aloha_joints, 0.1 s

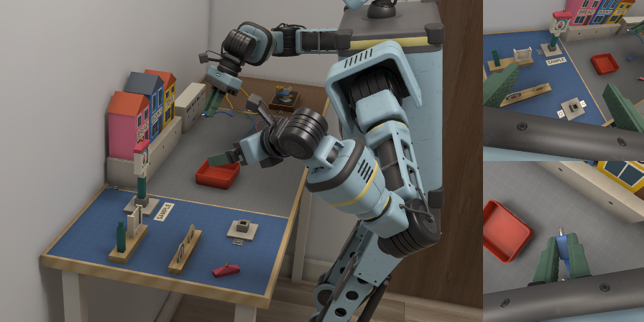R joints 85 29 -75 110 65 -79 32, 467 -30 137, 31 32 -89, 72 -69 0, 13. L joints -22 49 74 119 -67 87 -28, 278 495 273, 68 -54 -50, -56 -82 12, 110. Torso joints 505. Base. Camera 41 1706 836, 16 -89 -43, -98 -21 7
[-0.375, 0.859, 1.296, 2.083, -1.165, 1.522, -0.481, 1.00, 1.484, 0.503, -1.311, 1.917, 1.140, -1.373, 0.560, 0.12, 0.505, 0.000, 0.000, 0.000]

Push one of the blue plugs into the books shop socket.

[-0.375, 0.859, 1.296, 2.083, -1.165, 1.522, -0.481, 1.00, 1.506, 0.429, -1.312, 1.890, 1.083, -1.444, 0.743, 0.00, 0.505, 0.000, 0.000, 0.000]
